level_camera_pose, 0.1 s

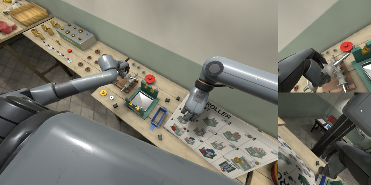R 229 499 178, 0 100 0, -49 0 -87, 27, tips 17 25 123, 25 68 125, 6 69 124, -13 40 67. L -97 602 483, -1 100 1, -41 0 -91, 31, tips 17 -23 123, 26 -71 125, 6 -70 125, -14 -43 57. Base. Head 22 60. Camera 1547, 0 87 50, 100 0 0
R557625295500600500451500413027t500500500i500500500m500500500r500500500 L476650371499600501459500409031t500500500i500500500m500500500r500500500 B500500500 E500500

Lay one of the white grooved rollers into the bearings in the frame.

Ri500499500 L478649368499600500445499416016t504469490i499516496m500515495
